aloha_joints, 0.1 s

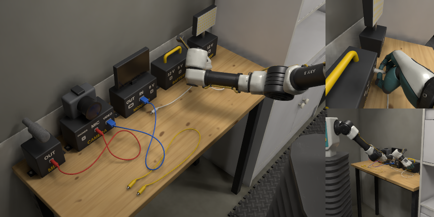R joints 18 38 55 -10 -75 134, 385 -706 42, 36 -34 -87, -69 -72 -1, 0, tips 16 35 106, 18 56 109, 6 45 62, -10 43 56, -22 42 51. Torso joints 450. Base. Camera 450 555 1018, 3 -72 -69, -100 -5 1
[0.307, 0.665, 0.958, -0.179, -1.305, 2.336, 0.00, 0.016, 0.035, 0.106, 0.018, 0.056, 0.109, 0.006, 0.045, 0.062, -0.010, 0.043, 0.056, -0.022, 0.042, 0.051, 0.450, 0.000, 0.000, 0.000]

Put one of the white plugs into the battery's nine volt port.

[0.302, 0.665, 0.965, -0.178, -1.308, 2.337, 0.04, 0.016, 0.032, 0.106, 0.018, 0.059, 0.109, 0.006, 0.045, 0.063, -0.010, 0.043, 0.055, -0.021, 0.042, 0.051, 0.450, 0.000, 0.000, 0.000]
